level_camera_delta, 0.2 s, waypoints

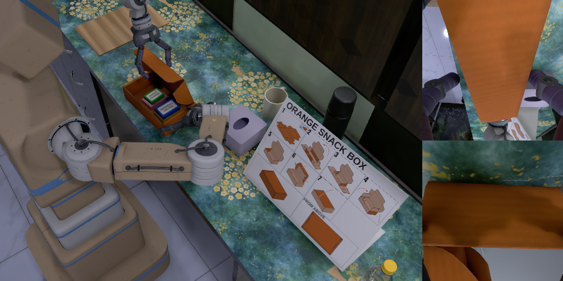R -110 1162 967, -50 67 55, -74 0 -67, 126, tips 0 -78 143, 0 81 142. L -177 1005 1041, 22 91 -34, 75 6 66, 74, tips 0 46 146, 0 -44 147. Base. Camera 2006, 0 80 60, 100 0 0

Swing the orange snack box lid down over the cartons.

R500500500500500500500t500517506i500475508 L478509483489500495498t500498500i500500499
